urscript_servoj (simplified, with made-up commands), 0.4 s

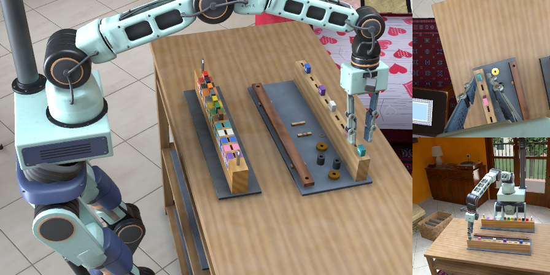R joints 7 63 -12 43 -1 72 -103, 695 -193 141, -1 -20 -98, -100 0 1, 30. Torso joints 387. Base. Camera 57 -1341 1169, 17 76 -63, 97 -22 -1
servoj([0.1293, 1.0954, -0.2024, 0.7577, -0.0173, 1.2599, -1.7910])
rq_move(199)
set_torso([0.387])
set_base([0.000, 0.000, 0.0000])

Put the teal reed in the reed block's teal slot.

servoj([0.1326, 1.1503, -0.1999, 0.7459, -0.0225, 1.2043, -1.7800])
set_base([0.000, 0.000, 0.0001])
